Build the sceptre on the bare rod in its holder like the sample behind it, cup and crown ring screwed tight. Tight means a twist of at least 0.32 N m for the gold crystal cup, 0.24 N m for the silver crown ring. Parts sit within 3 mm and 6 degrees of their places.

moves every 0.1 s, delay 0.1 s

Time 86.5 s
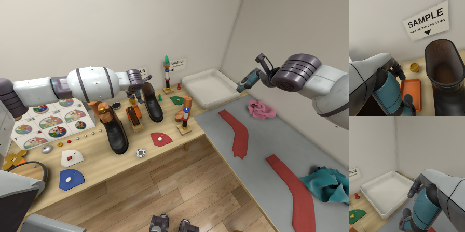C552 R583594375463587532561497579019t524531633i525585635m509555593e664555249 L434646404507600499581494441027t524474634i525410635m508446593e366561317

L465516541500483505500e522509518
L468514540500485504500e523508517
L471512538501487504500e524507516
L477510530501491503500
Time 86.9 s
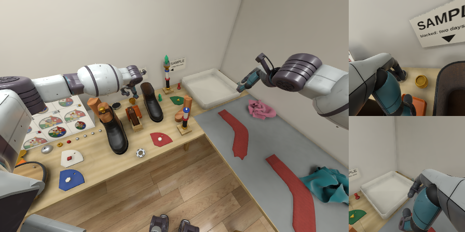C552 R583593375463587533561497579019t524531633i525585635m509555593e664554249 L420652420502600499592498462027t524474634i525410635m508446593e374564323

L484508520501495502500
L491504511
L497501505
hold
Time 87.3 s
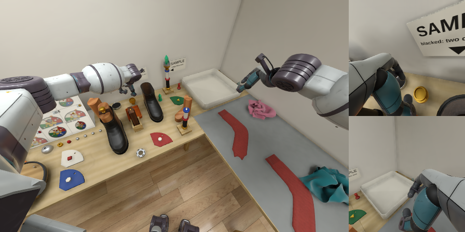C552 R583594375463587533561497579019t524531633i525585635m509555593e664554249 L414655428500600500595500468027t524474634i525410635m508446593e380566327

hold
hold
hold
Li500499501
Lt500503506i500493508m500500508
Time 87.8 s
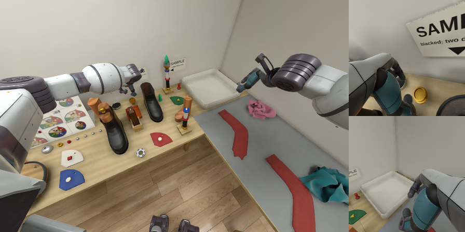C552 R583594375463587533561497579019t524531633i525585635m509555593e664554249 L414655428500600500595500468027t524474634i525410636m508446593e380566327

Lt500515516i502480517m499492530
Lt500527518i504469516m499462553
Lt500532511i505471507m502433549
Lt499522503m503443527
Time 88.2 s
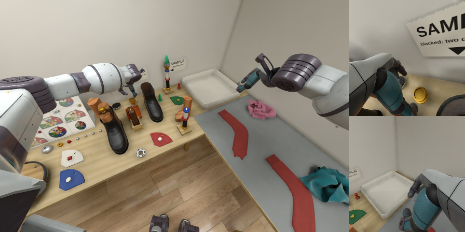C552 R583594375463587533561497579019t524531633i525585635m509555593e664554249 L414655428500600500595500468075t524496652i528378654m509424641e380566327

Lt497510499i505496499m500467504
Lt497505499m500483499
hold
Li501499500
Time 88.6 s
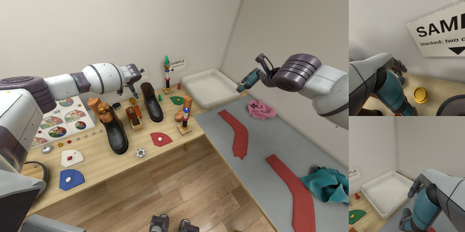C552 R583594375463587533561497579019t524531633i525585635m509555593e664554249 L414655428500600500595500468119t522514652i533371653m509372654e380566327

L500502500t500498501i500507501m500505500
L501507502t500494501i500511501m500509500
L502511504t500491501i500512500m500511500
L502514505t500489501i500510500m500511500
